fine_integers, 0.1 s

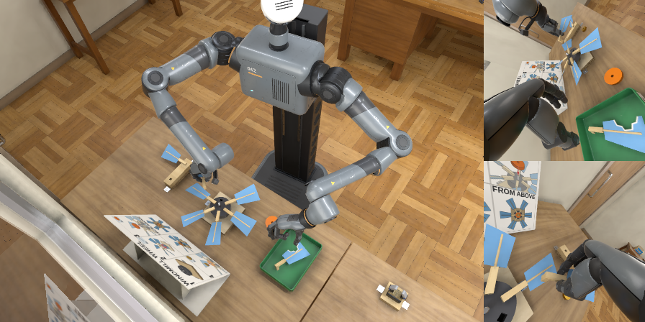R 458 -135 142, -5 -2 -100, 28 -96 1, 0, tips 16 34 123, 24 55 125, 6 45 64, -14 43 57. L 529 275 166, 40 4 -92, -16 99 -2, 63, tips 17 -8 124, 27 -86 125, 6 -87 124, -13 -40 67. Base. Camera 948 499 1397, -42 -36 -83, -52 85 -10
45827,-13462,14210,30919,4389,-751,0,1602,3372,12312,2421,5506,12464,560,4470,6357,-1356,4296,5676,52934,27531,16637,-2273,27169,127,6251,1678,-757,12370,2718,-8645,12457,560,-8670,12449,-1308,-4009,6720,0,0,0

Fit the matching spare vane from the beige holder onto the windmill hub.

45281,-8901,13798,31146,2083,-890,0,2056,4829,11878,2328,3987,11885,560,4472,6348,-1348,4305,5678,52932,27521,16641,-2271,27167,114,6286,1687,-725,12369,2716,-8634,12385,560,-8683,12447,-1310,-4009,6731,2,0,-3
